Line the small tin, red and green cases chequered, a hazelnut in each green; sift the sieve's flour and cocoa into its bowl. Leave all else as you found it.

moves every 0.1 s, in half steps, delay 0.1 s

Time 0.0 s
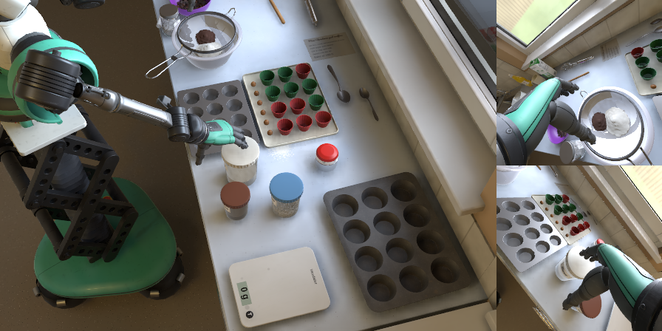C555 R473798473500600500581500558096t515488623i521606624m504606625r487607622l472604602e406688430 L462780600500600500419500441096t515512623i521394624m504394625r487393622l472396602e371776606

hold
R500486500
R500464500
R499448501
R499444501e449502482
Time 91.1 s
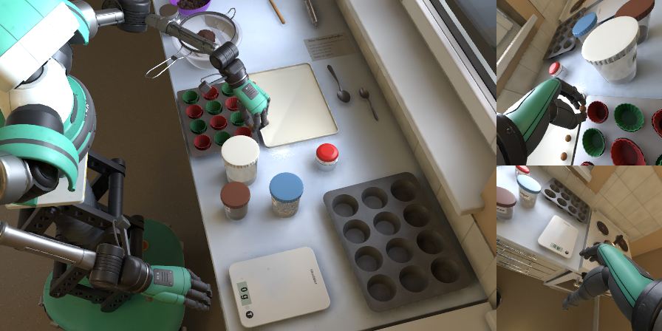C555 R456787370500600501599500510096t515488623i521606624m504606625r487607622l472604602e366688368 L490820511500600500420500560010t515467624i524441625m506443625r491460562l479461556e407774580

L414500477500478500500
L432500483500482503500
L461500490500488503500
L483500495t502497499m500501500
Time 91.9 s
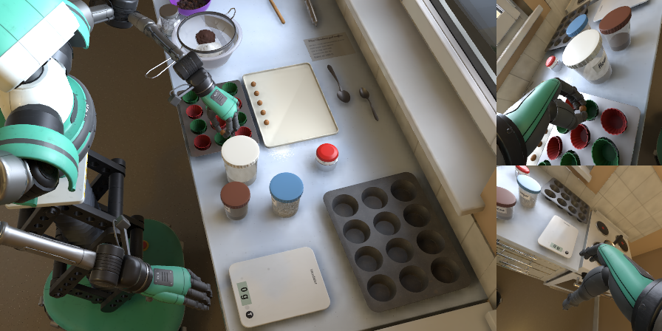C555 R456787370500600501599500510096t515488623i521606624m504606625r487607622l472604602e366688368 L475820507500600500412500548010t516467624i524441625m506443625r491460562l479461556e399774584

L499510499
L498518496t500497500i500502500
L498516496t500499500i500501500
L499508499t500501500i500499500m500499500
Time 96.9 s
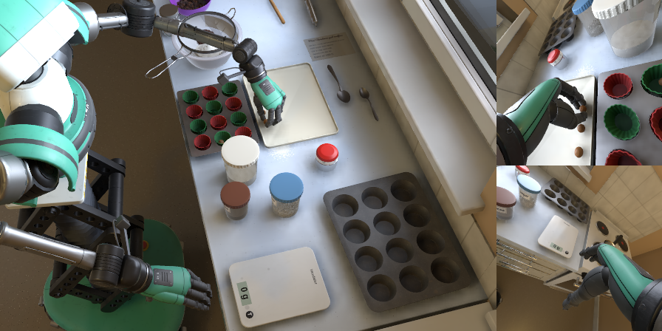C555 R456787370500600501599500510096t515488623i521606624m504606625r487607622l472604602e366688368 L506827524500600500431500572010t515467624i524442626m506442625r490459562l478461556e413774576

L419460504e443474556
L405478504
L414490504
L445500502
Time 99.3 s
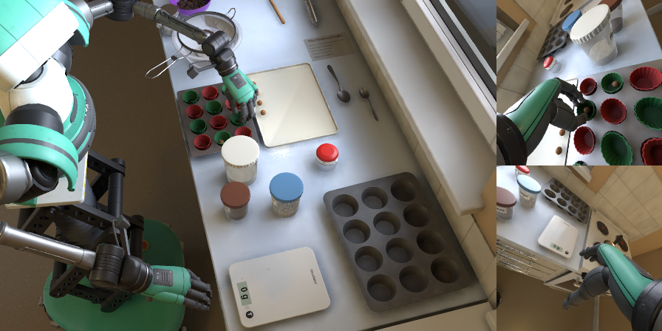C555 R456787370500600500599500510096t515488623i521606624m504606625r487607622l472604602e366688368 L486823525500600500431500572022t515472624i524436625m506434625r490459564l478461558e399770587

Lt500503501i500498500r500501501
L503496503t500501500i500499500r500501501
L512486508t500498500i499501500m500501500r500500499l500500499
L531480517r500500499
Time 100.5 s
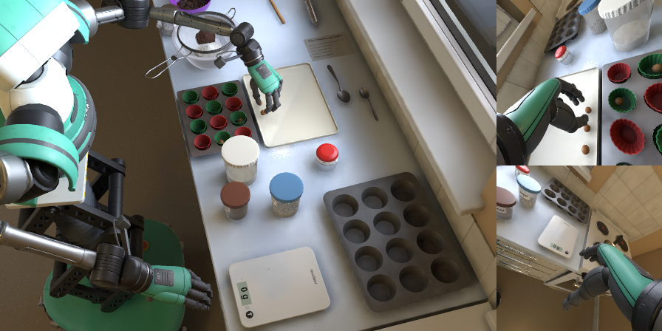C555 R456787370500600500599500510096t515488623i521606624m504606625r487607622l472604602e366688368 L503824534500600500431500573027t515474624i524432625m506432625r490460566l478461559e410772579

hold
hold
hold
hold
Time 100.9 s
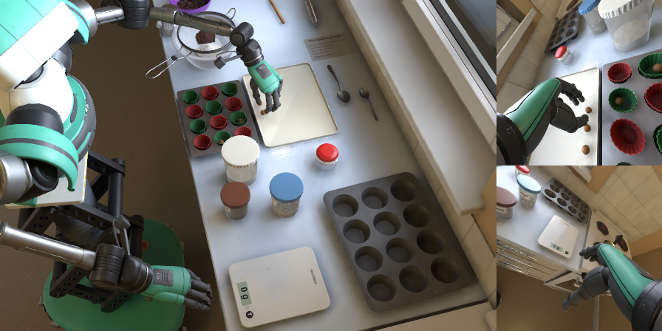C555 R456787370500600500599500510096t515488623i521606624m504606625r487607622l472604602e366688368 L504824534500600500431500572027t515474624i524432625m506432625r490460566l478461559e410772579

L499510499
L499520499
L499528499
L500528500t500498500i500502500m500502500
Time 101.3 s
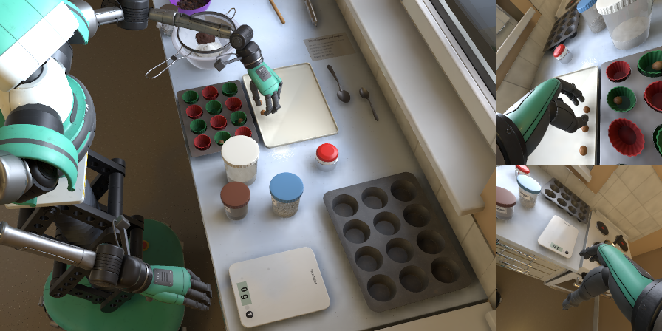C555 R456787370500600501599500510096t515488623i521606624m504606625r487607622l472604602e366688368 L503827534500600500431500572027t515474624i524432625m506432625r490460566l478461559e409773579

L500520500t500493500i500508500m500508500
L500508500t500499500i499500500m500501500
Lt500497500i499501500m500501500r500500498l501500499
Lt500498500i500504500m500503500r500501500l501500500
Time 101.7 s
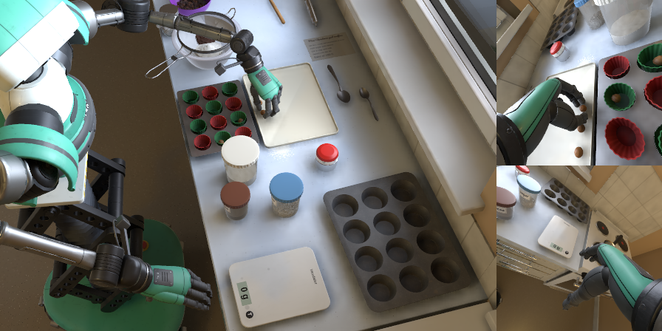C555 R456787370500600501599500510096t515488623i521606624m504606625r487607622l472604602e366688368 L503830534500600500431500572021t515471624i523435625m506435625r490460566l478461559e409774578

Li500504500r500500501
Lt500497500i500505500m500505500r500500501
Lt499497500i500503500m500504500
Lt499497500
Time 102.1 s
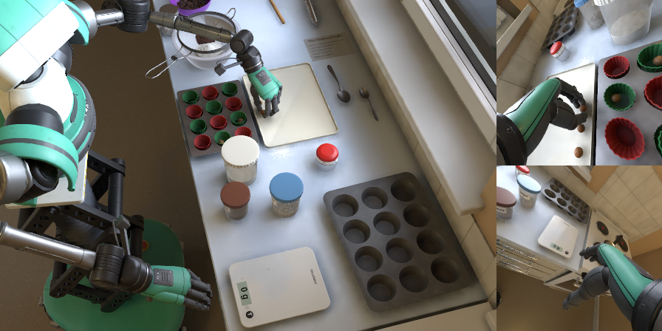C555 R456787370500600500599500510096t515488623i521606624m504606625r487607622l472604602e366688368 L503830534500600500431500572013t515468624i524440626m506440625r490460566l479461559e409774578

Lt500498499m500501499r500500499
Lr500500497l500500498
L500498500t501497499i499503499m500502499
L500480500r500500497l500500497
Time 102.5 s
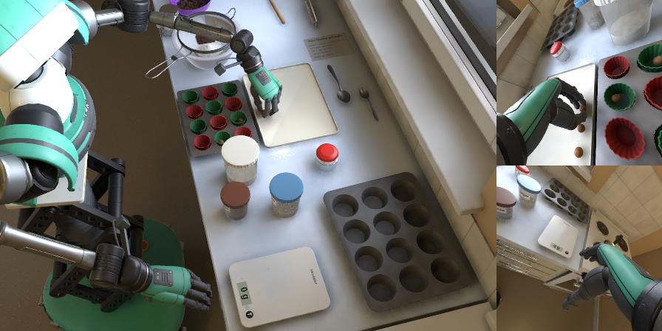C555 R456787370500600501599500510096t515488623i521606624m504606625r487607622l472604602e366688368 L503830534500600500431500572011t515467624i524440626m506442624r490460564l479461558e409774578

L496460499r500499498
L471450490i500503499m500501500e482476527
L443454479r500499499e464474538
L418470473
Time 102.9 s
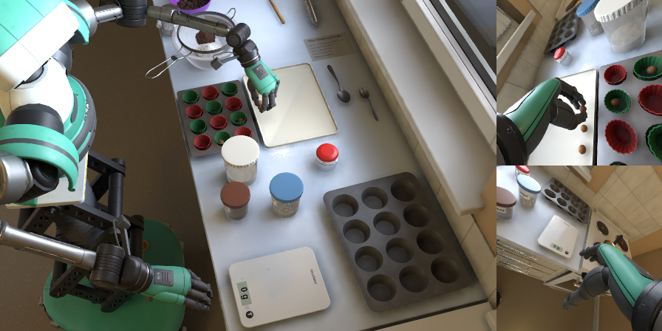C555 R456787370500600501599500510096t515488623i521606624m504606625r487607622l472604602e366688368 L498821532500600500431500572010t515467624i524441625m506443625r490459562l479461556e406770583

L402488466
L394498463
L394500463499498501500
L396500464
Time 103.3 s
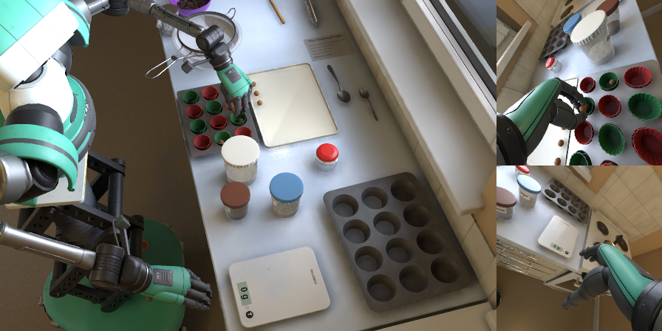C555 R456787370500600501599500510096t515488623i521606624m504606625r487607622l472604602e366688368 L477820525501600500431500572010t515467624i524441625m506443625r490459562l479461556e393766591

L399500464
L412500467
L432500474
L459500486
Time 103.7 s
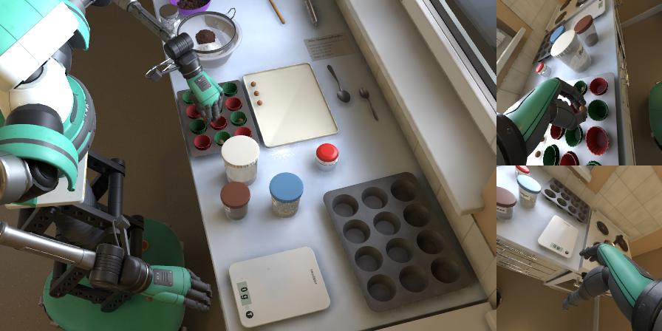C555 R456787370500600501599500510096t515488623i521606624m504606625r487607622l472604602e366688368 L459820518501600500430500572010t515467624i524441625m506443625r490459562l479461556e383761595

L484500494
hold
L500500500t502496500
hold
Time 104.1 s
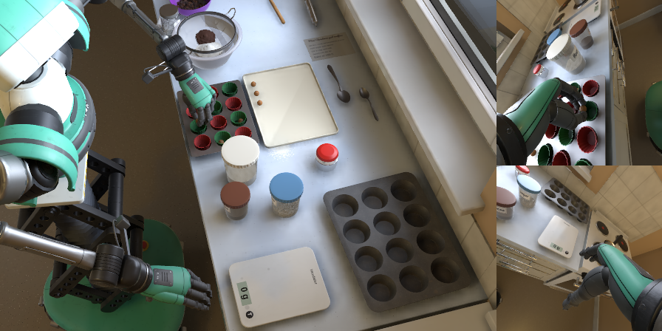C555 R456787370500600501599500510096t515488623i521606624m504606625r487607622l472604602e366688368 L457820517500600500430500572010t515467624i524441625m506443625r490459562l479461556e382760595

hold
hold
hold
L500512500
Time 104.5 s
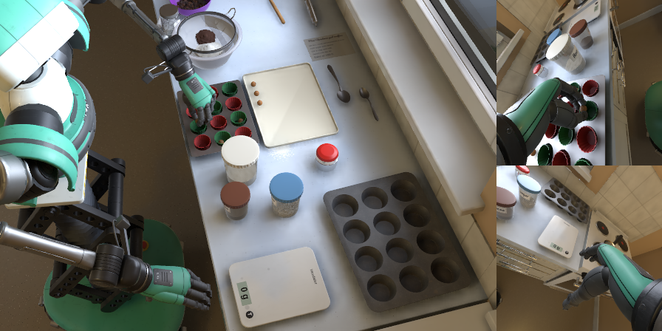C555 R456787370500600501599500510096t515488623i521606624m504606625r487607622l472604602e366688368 L456820517500600500430500572010t516467625i524441625m506443625r490459562l479461556e382760595

L497520500t500497499i499502500
L497518500t500499500i500501500
L499508501t500501500i500499500m500499500
L500502500t500502500m500498500
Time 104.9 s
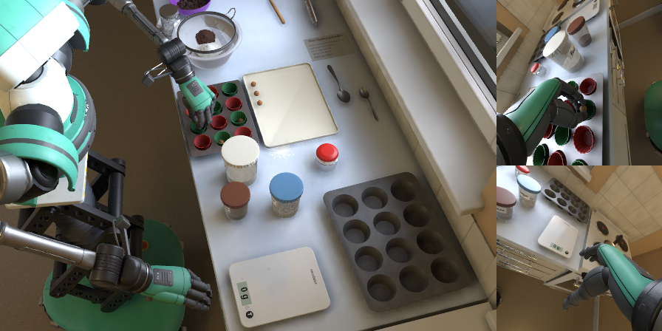C555 R456787370500600500599500510096t515488623i521606624m504606625r487607622l472604602e366688368 L456823518500600500430500572011t516468625i524440626m506443625r490459562l479461556e382761595

Lt500502500i500498500m500497500
Lt500503500i500497500m500497500
Lt500504500i500495500m500494500r500500501l500500501
Lr500500502l500500502
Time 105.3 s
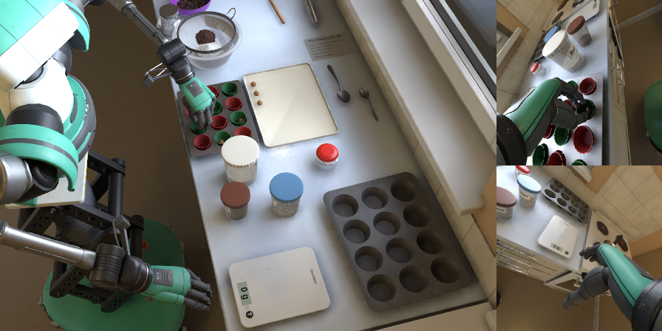C555 R456787370500600500599500510096t515488623i521606624m504606625r487607622l472604602e366688368 L456823517500600500430500572018t516471625i524437626m506439625r490459562l479461556e382761595

Lt499502500
Lt499501500m500498501r500500502l500500502
Lr500500502
hold
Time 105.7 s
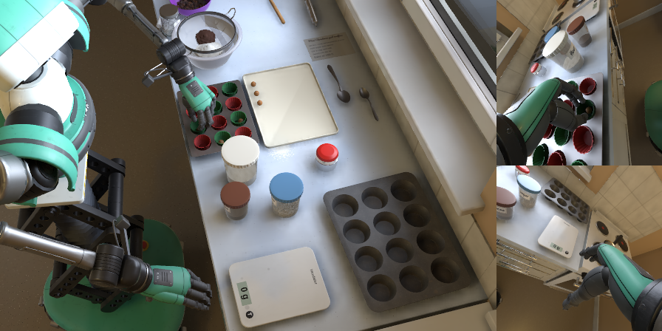C555 R456787370500600500599500510096t515488623i521606624m504606625r487607622l472604602e366688368 L456823517500600500430500572021t515471624i524435625m506435625r490459565l478461558e382761595

Lr500501501l500500501
L504494504t499502500
L513482509
L537480522t500504500i500496500m500496500
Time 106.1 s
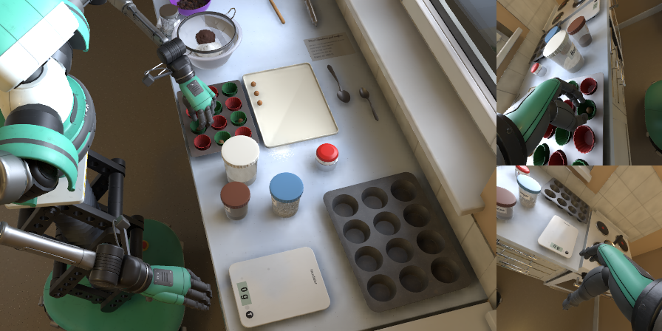C555 R456787370500600501599500510096t515488623i521606624m504606625r487607622l472604602e366688368 L457821518500600500430500572023t515472625i524435626m506435625r490460566l478461559e382761595

L565488536i500497500m500497500
L584496547500502500500t501502500
L593500552e543514485
L593500555
